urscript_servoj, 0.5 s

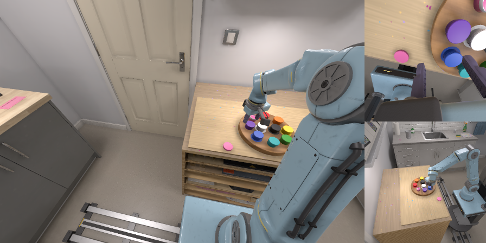R joints 6 16 4 110 -19 63 -48, 492 -20 138, 0 0 -100, 49 -87 1, 57. Torso joints 455. Base. Camera 18 199 583, 67 12 -73, 18 -98 0
servoj([0.0966, 0.2714, 0.0634, 1.9201, -0.3252, 1.1081, -0.8379])
rq_move(52)
set_torso([0.455])
set_base([0.000, 0.000, 0.0000])

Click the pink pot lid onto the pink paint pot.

servoj([-0.0835, 0.2394, 0.0503, 2.2096, -0.2268, 0.8076, -0.2454])
set_base([0.000, 0.000, -0.0001])
